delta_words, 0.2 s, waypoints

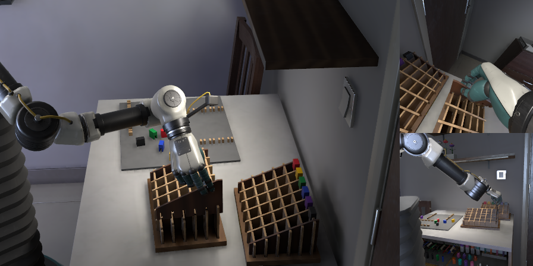R 8 893 1193, 35 94 -1, 7 -4 -100, 0, tips 15 39 124, 24 53 126, 6 54 125, -10 43 56, -22 42 51. Base. Camera 1067, -1 53 85, 100 1 0

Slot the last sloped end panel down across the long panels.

R down 2 away 1 tipaway 0t503516494i497491497m499490495r500499501l500500500
